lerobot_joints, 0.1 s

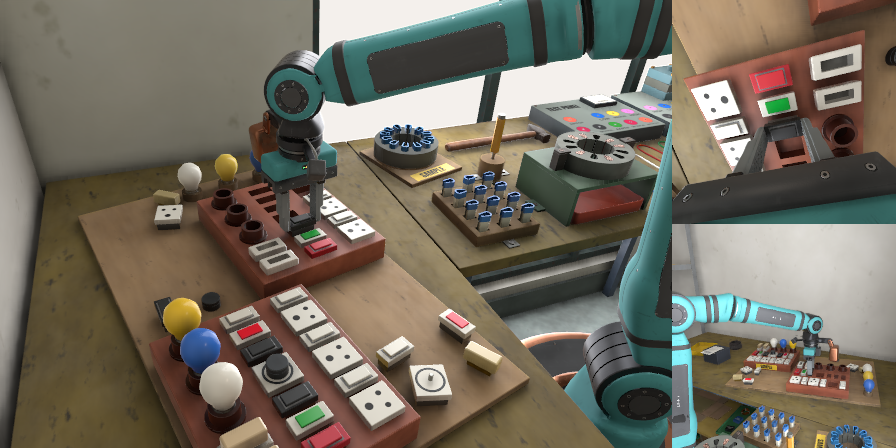R joints 25 1 107 0 71 47, 602 -250 78, 0 0 -100, 95 31 0, 47. Base. Camera 747 477 568, -23 -80 -56, -97 26 3
{"j1.pos": 24.8, "j2.pos": 1.3, "j3.pos": 107.0, "j4.pos": 0.0, "j5.pos": 71.4, "j6.pos": 47.2, "grip.pos": 42, "forward.pos": 0.0, "left.pos": 0.0, "turn_left.pos": 0.0}

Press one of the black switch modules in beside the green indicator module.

{"j1.pos": 24.8, "j2.pos": 1.4, "j3.pos": 107.3, "j4.pos": 0.0, "j5.pos": 71.1, "j6.pos": 47.3, "grip.pos": 32, "forward.pos": -0.1, "left.pos": -0.2, "turn_left.pos": 0.0}
